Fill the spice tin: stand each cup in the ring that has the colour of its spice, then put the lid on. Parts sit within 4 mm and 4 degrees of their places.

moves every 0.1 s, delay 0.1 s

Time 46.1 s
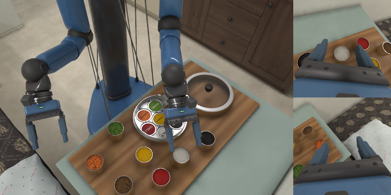C553 R427675336522559422404500472078e431666455 L531682338518558421402500478078e523660463

hold
L500507497
L500513494
L501514493
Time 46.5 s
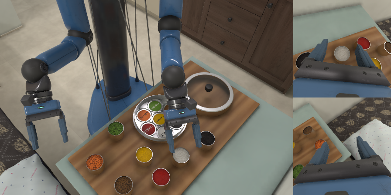C553 R427675336522559422404500472078e431666455 L531684337518558421402500478078e523660463

L501513494
L501510496
L501506497500500500467
L500503498
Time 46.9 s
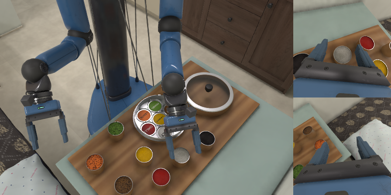C553 R427675336522559422404500472078e431666455 L532689335518558421402500478078e523659461

L500502500
L500501500
hold
hold
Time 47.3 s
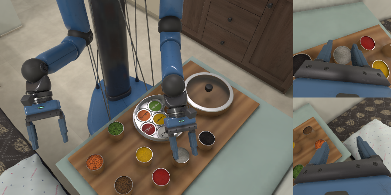C553 R427675336522559422404500472078e431666455 L532690334518558421402500478046e523658461

hold
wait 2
L500492501
L500483501500500500533
L499478504
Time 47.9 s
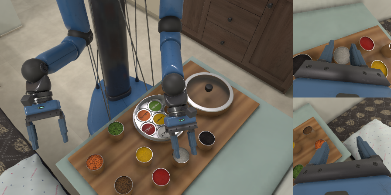C553 R427675336522559422404500472078e431666455 L532688334518558421402500478045e523659461

L498478508
L498489509
L499501507
hold
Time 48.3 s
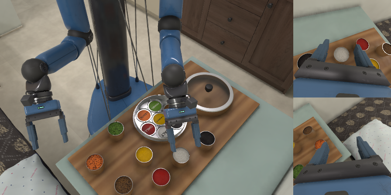C553 R427675336522559422404500472078e431666455 L531682337518558421402500478077e523659463

hold
L500500500
hold
L500501500
L501506497
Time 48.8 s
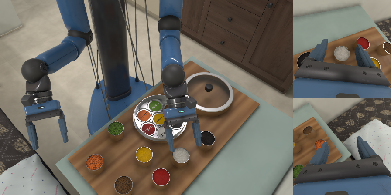C553 R427675336522559422404500472078e431666455 L531682338518558421402500478078e523660464

L501512495
L502515494
L502513494
L501509496
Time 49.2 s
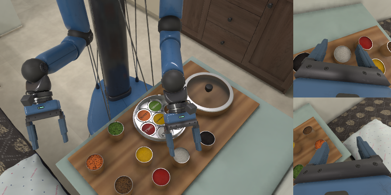C553 R427675336522559422404500472078e431666455 L532688336518558421402500478078e523659462

L500506498500500500467
L500504499
L500502499
hold
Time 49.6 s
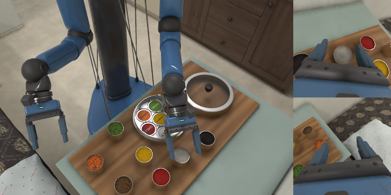C553 R427675336522559422404500472078e431666455 L532690335518558421402500478073e523659461

hold
hold
hold
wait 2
L500492500
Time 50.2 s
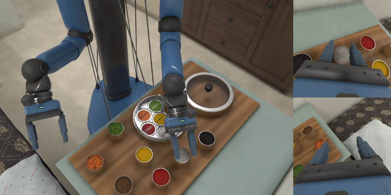C553 R427675336522559422404500472078e431666455 L532690334518558421402500478045e523659461

L500484501500500500533
L499478504
L498478508
L498488508
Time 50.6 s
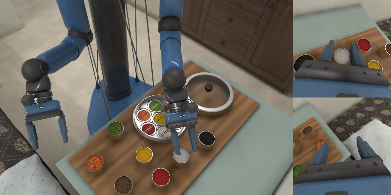C553 R427675336522559422404500472078e431666455 L532683336518558421402500478045e523659461

L499501506
L500504503
hold
hold
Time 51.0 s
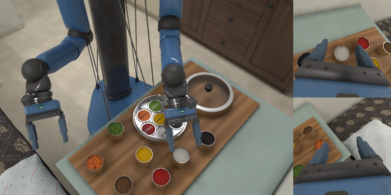C553 R427675336522559422404500472078e431666455 L531682338518558421402500478078e523660463

hold
hold
L500506498
L501513495
L501515494
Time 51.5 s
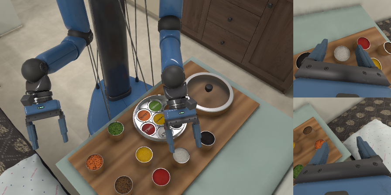C553 R427675336522559422404500472078e431666455 L531684337518558421402500478078e523660463

L501513494
L501509496
L501506498500500500467
L500503499
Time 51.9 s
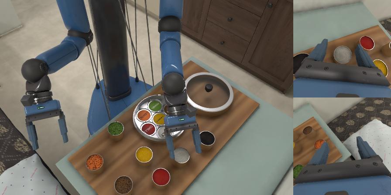C553 R427675336522559422404500472078e431666455 L532689335518558421402500478078e523659461

L500502499
hold
hold
hold
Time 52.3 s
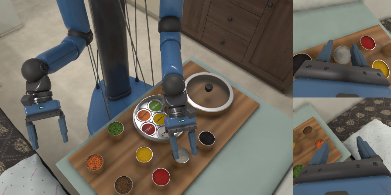C553 R427675336522559422404500472078e431666455 L532690334518558421402500478045e523659461

hold
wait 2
L500492500
L500484501500500500533
L499478504
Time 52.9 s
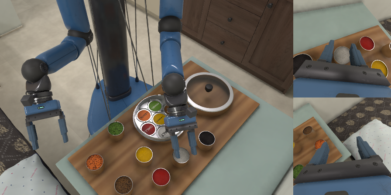C553 R427675336522559422404500472078e431666455 L532688334518558421402500478045e523659461

L498478507
L498488508
L499501507
hold
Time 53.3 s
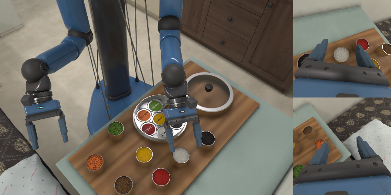C553 R427675336522559422404500472078e431666455 L531681337518558421402500478078e523659463

hold
hold
L500507497
L501513495
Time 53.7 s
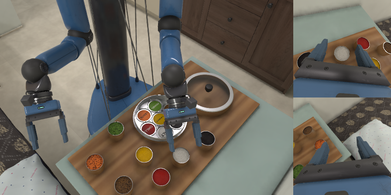C553 R427675336522559422404500472078e431666455 L531682338518558421402500478078e523660464

L502514494
L501512494
L501510495
L500507497500500500467
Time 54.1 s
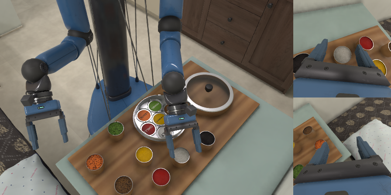C553 R427675336522559422404500472078e431666455 L532688335518558421402500478078e523659462

L500503499
L500502500
hold
hold
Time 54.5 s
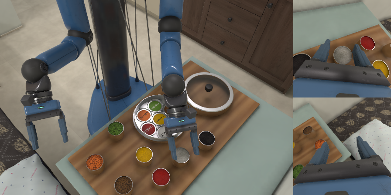C553 R427675336522559422404500472078e431666455 L532690334518558421402500478057e523659461

hold
hold
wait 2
L500492500
L500484501500500500533
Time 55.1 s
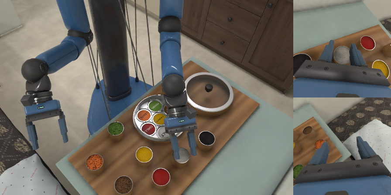C553 R427675336522559422404500472078e431666455 L532690334518558421402500478045e523659461

L499478504
L498477508
L498488508
L499501507
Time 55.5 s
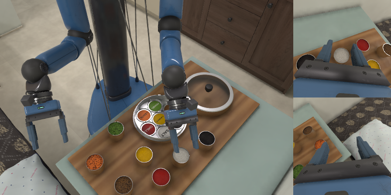C553 R427675336522559422404500472078e431666455 L531681337518558421402500478060e523659462

L500504504
hold
hold
L500507497
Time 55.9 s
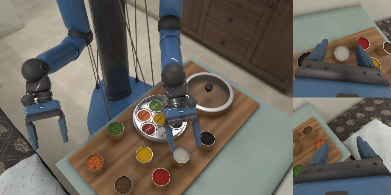C553 R427675336522559422404500472078e431666455 L531682338518558421402500478078e523660464

L501513494
L502515493
L502513494
L501510496
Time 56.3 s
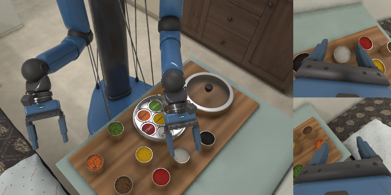C553 R427675336522559422404500472078e431666455 L532687335518558421403500478078e523659462

L500506498500500500467
L500503499
L500502499
hold
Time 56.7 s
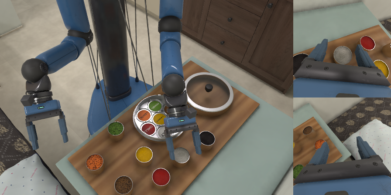C553 R427675336522559422404500472078e431666455 L532690334518558421402500478078e523659461

L500500500
hold
hold
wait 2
L500492500
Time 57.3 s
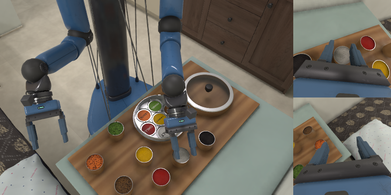C553 R427675336522559422404500472078e431666455 L532690334518558421402500478045e523658461

L500484501500500500533
L499478504
L498477508
L498488508
